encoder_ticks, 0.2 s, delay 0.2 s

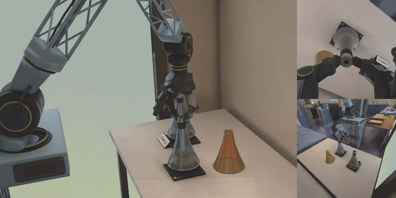R joints 9 33 36 115 -29 41 -75, 611 203 228, 0 0 -100, -51 86 0, 20, tips 0 -23 175, 30 103 172, 0 20 177, -30 104 173. Torso joints 542. Base. Camera 151 -1280 902, 21 91 -36, 97 -25 -7
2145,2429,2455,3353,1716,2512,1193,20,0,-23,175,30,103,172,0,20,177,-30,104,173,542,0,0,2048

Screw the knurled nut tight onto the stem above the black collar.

2036,2395,2316,3354,1831,2483,1641,5,0,1,165,30,94,176,0,-15,160,-30,108,170,542,0,0,2048
